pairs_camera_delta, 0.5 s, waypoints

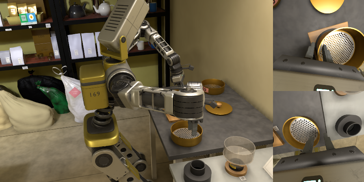R 252 177 1110, 6 89 45, 16 44 -88, 34. L 275 7 1458, 32 89 33, -32 43 -84, 26. Base. Camera 1566, -6 -89 -45

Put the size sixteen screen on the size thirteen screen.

R: position x=+1 y=-1 z=-1 rotation rx=+0.1 ry=+0.5 rz=-0.1 | L: position x=-12 y=-40 z=-9 rotation rx=+0.0 ry=+0.1 rz=+0.0 | base forward=+0 left=+0 turn_left=+0.0
